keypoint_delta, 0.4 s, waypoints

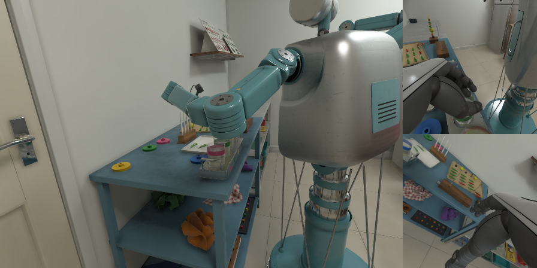R 638 47 1214, 0 100 0, -86 0 50, 96, tips 15 -12 123, 21 106 124, 4 106 125. L 66 208 798, 60 77 -23, -37 1 -93, 21, tips 15 -29 124, 21 -65 125, 4 -65 125. Base. Camera 378, -2 28 96, 100 7 0

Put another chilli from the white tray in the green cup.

R499500500500500500500500500t500500500 L499501500499499496502499504t500500500i500500500m500500500 B519511577
